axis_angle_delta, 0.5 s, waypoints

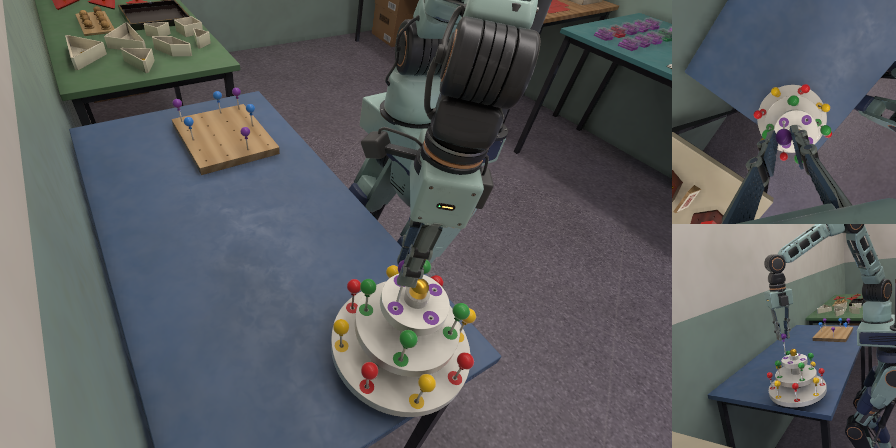R 355 394 279, 3 -4 -100, -60 -80 1, 24. Base. Camera 648 637 701, -40 -59 -70, -86 51 7

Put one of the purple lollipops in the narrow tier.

position: 0.0 0.0 -2.6; rotation: 0.60 0.80 -0.01 0.7; gripper: 2.1
base: 0.0 0.0 0.0
